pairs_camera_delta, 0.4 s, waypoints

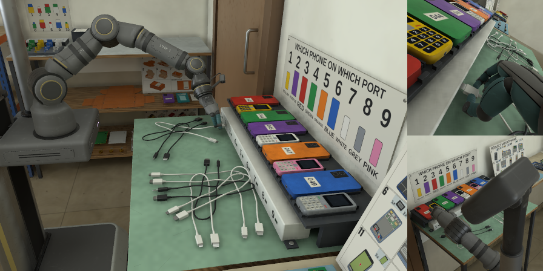R 54 -26 1094, 33 83 45, 10 44 -89, 6, tips 15 25 90, 15 50 92, 5 38 54. Base. Camera 502, 1 -89 -46

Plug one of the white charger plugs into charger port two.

position x=+2 y=+0 z=+1 rotation rx=+0.0 ry=+0.0 rz=-0.2 grip=-6 thumb thumb_x=+1 thumb_y=+8 thumb_z=-3 index index_x=+2 index_y=-8 index_z=-4 middle middle_x=+0 middle_y=+0 middle_z=+0
